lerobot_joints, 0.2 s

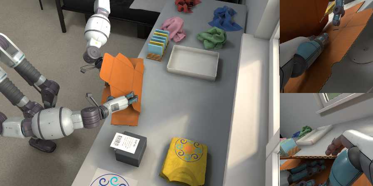R joints 44 31 -30 93 92 -43 -1, 692 -26 777, -19 83 -53, 93 31 17, 92, tips 22 5 154, 30 113 154, 8 122 153. L joints 81 46 -101 116 -7 -61 87, 615 80 685, 27 0 -96, -92 28 -26, 35, tips 73 -128 92, 38 -177 120, 6 -190 126. Torso joints 448. Base. Camera 1067 -850 1830, -21 63 -75, 95 32 0
{"right_j1.pos": 44.3, "right_j2.pos": 30.5, "right_j3.pos": -30.1, "right_j4.pos": 92.6, "right_j5.pos": 92.2, "right_j6.pos": -42.6, "right_j7.pos": -0.6, "right_grip.pos": 78, "right_thumb_x.pos": 21.5, "right_thumb_y.pos": 5.0, "right_thumb_z.pos": 153.7, "right_index_x.pos": 30.0, "right_index_y.pos": 112.9, "right_index_z.pos": 154.4, "right_middle_x.pos": 7.9, "right_middle_y.pos": 122.5, "right_middle_z.pos": 153.5, "left_j1.pos": 80.9, "left_j2.pos": 46.0, "left_j3.pos": -101.2, "left_j4.pos": 116.3, "left_j5.pos": -7.4, "left_j6.pos": -60.9, "left_j7.pos": 87.1, "left_grip.pos": 30, "left_thumb_x.pos": 72.5, "left_thumb_y.pos": -127.6, "left_thumb_z.pos": 91.9, "left_index_x.pos": 38.0, "left_index_y.pos": -177.1, "left_index_z.pos": 119.5, "left_middle_x.pos": 6.4, "left_middle_y.pos": -189.6, "left_middle_z.pos": 125.6, "t1.pos": 447.9, "forward.pos": 0.0, "left.pos": 0.0, "turn_left.pos": 0.0}

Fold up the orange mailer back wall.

{"right_j1.pos": 44.7, "right_j2.pos": 30.6, "right_j3.pos": -30.7, "right_j4.pos": 92.2, "right_j5.pos": 91.9, "right_j6.pos": -43.3, "right_j7.pos": 0.6, "right_grip.pos": 68, "right_thumb_x.pos": 21.7, "right_thumb_y.pos": 2.0, "right_thumb_z.pos": 153.2, "right_index_x.pos": 30.0, "right_index_y.pos": 113.9, "right_index_z.pos": 154.6, "right_middle_x.pos": 4.9, "right_middle_y.pos": 105.9, "right_middle_z.pos": 154.5, "left_j1.pos": 82.4, "left_j2.pos": 45.2, "left_j3.pos": -102.0, "left_j4.pos": 115.2, "left_j5.pos": -1.4, "left_j6.pos": -60.5, "left_j7.pos": 84.4, "left_grip.pos": 17, "left_thumb_x.pos": 72.5, "left_thumb_y.pos": -127.6, "left_thumb_z.pos": 91.9, "left_index_x.pos": 37.6, "left_index_y.pos": -168.3, "left_index_z.pos": 128.3, "left_middle_x.pos": 9.7, "left_middle_y.pos": -179.2, "left_middle_z.pos": 136.2, "t1.pos": 447.0, "forward.pos": 0.0, "left.pos": 0.1, "turn_left.pos": 0.0}
